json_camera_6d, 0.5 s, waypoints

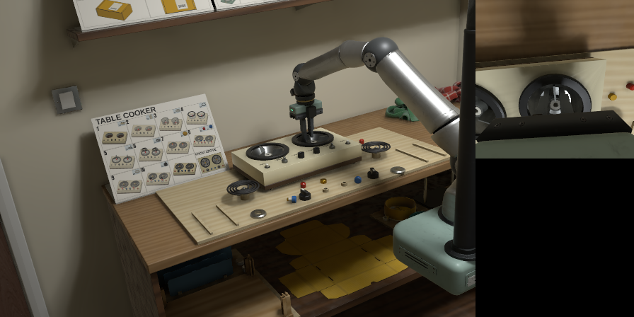R 254 -86 1797, 11 92 37, 90 -25 36, 16. Base. Camera 690, -11 -93 -36
{"arm": {"position": [0.254, -0.086, 1.797], "rotation": [-0.429, -0.287, 0.857, 0.896, -0.254, 0.363], "gripper": 0.016}, "base": [0.000, 0.000, 0.000]}

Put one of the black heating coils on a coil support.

{"arm": {"position": [0.278, -0.108, 1.777], "rotation": [-0.456, -0.280, 0.845, 0.883, -0.262, 0.390], "gripper": 0.016}, "base": [0.000, 0.000, 0.000]}
